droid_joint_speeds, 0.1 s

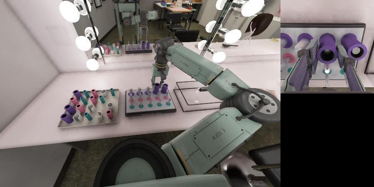R joints 75 101 -79 107 -77 97 -146, 666 -161 107, 0 0 -100, 0 -100 0, 36. Torso joints 567. Base. Head -6 49. Camera 234 -8 533, 66 -7 -75, -10 -100 0

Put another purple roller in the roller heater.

[0.00, -0.03, -0.05, 0.02, -0.04, -0.03, 0.01, 0.61, 0.000, 0.000, 0.000, 0.00, 0.00, 0.00]
